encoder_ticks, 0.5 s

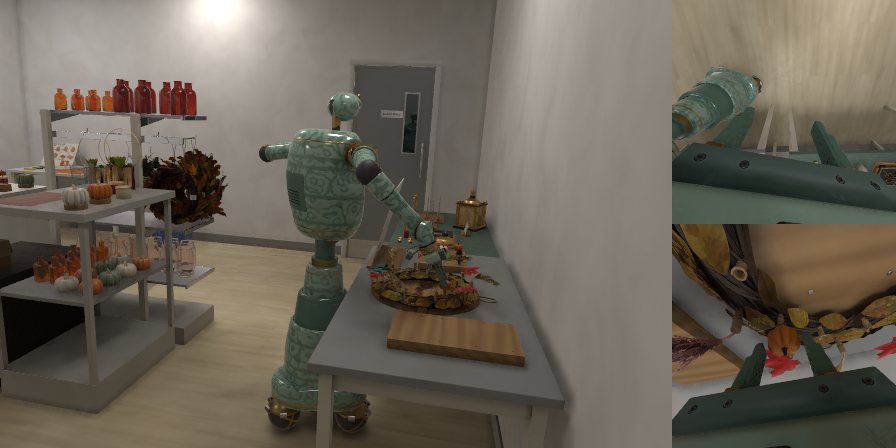R joints 94 124 -136 101 54 -26 57, 142 -664 103, 36 -31 -88, 66 75 1, 52. L joints -67 60 82 131 135 -130 2, 196 499 324, 0 0 -100, 83 55 0, 80. Torso joints 455. Base. Camera -1072 -1949 683, 49 85 -22, 87 -49 4
3118,3458,495,3203,2659,1756,2691,52,1285,2728,2975,3536,3588,569,2067,80,455,0,0,2048

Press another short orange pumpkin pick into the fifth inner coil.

3090,3447,608,3414,2653,1549,2818,58,1286,2728,2972,3536,3586,571,2066,80,456,0,0,2048
